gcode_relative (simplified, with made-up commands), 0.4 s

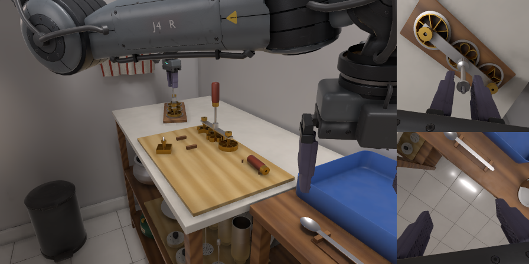R 529 -377 238, 9 13 -99, 96 -28 5, 94. L 231 626 146, 2 2 -100, -58 82 1, 26. Base. Camera 347 -641 417, 0 92 -38, 100 -1 -3

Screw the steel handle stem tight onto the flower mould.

T2 G91 G1 X0.3 Y-0.4 Z-0.1 A-0.2 B-0.9 C25.0 S0.5
